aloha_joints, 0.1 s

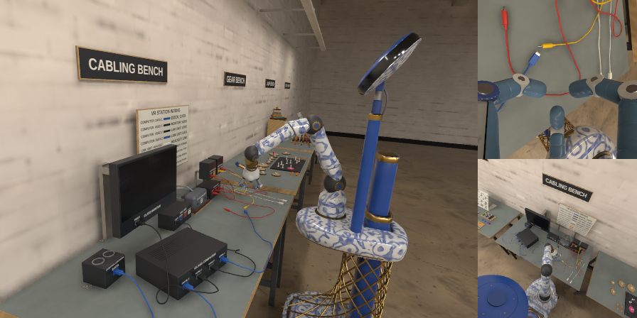R joints -28 22 1 102 145 -70 1, 488 78 180, 13 -53 -84, -75 -61 27, 29, tips 0 -22 133, 20 12 132, -20 11 133. Torso joints 529. Base. Camera 97 1527 702, 30 -92 -24, -95 -32 6
[-0.480, 0.378, 0.012, 1.778, 2.538, -1.218, 0.019, 0.21, 0.000, -0.022, 0.133, 0.020, 0.012, 0.132, -0.020, 0.011, 0.133, 0.529, 0.000, 0.000, 0.000]

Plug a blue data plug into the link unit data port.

[-0.481, 0.380, 0.012, 1.776, 2.538, -1.218, 0.019, 0.19, 0.000, -0.020, 0.133, 0.020, 0.011, 0.132, -0.018, 0.010, 0.133, 0.529, 0.000, 0.000, 0.000]
